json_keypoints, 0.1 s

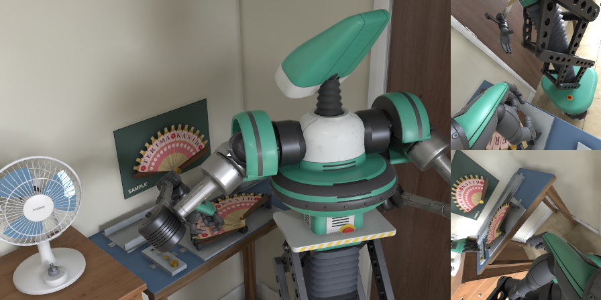R 181 -85 108, -17 96 -23, 85 2 -53, 96, tips 15 -12 123, 21 106 124, 4 106 125, -13 107 122, -28 104 102. L 252 313 79, -3 0 -100, 8 100 0, 16, tips 17 -25 106, 17 -69 108, 6 -44 74, -10 -40 66, -21 -39 60. Base. Camera -1118 473 1015, 89 -16 -42, -20 -98 -6
{"right": {"points": [200.6, -199.6, 135.7, 131.2, -85.8, 138.3, 229.9, -83.3, 77.4], "thumb": [14.9, -12.1, 123.1], "index": [21.1, 105.7, 124.2], "middle": [3.9, 106.4, 125.3], "ring": [-12.5, 106.7, 121.6], "little": [-28.2, 104.4, 102.2]}, "left": {"points": [255.6, 313.4, 198.9, 254.0, 331.5, 78.9, 251.0, 295.1, 79.0], "thumb": [16.9, -24.8, 106.3], "index": [17.0, -68.9, 107.9], "middle": [6.1, -43.6, 73.8], "ring": [-9.5, -40.5, 65.6], "little": [-21.1, -39.1, 59.8]}, "base": [0.0, 0.0, 0.000]}

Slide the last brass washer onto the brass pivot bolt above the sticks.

{"right": {"points": [200.7, -199.5, 135.6, 131.3, -85.7, 138.2, 230.0, -83.3, 77.3], "index": [21.1, 105.6, 124.2], "ring": [-12.6, 106.7, 121.6]}, "left": {"points": [255.1, 352.0, 195.4, 250.3, 370.5, 75.5, 253.5, 334.4, 75.3], "thumb": [16.9, -24.7, 106.3], "index": [16.9, -68.7, 108.0], "middle": [6.1, -43.6, 73.9], "ring": [-9.6, -41.0, 64.7], "little": [-20.9, -39.1, 60.0]}, "base": [-0.1, 0.0, 0.000]}
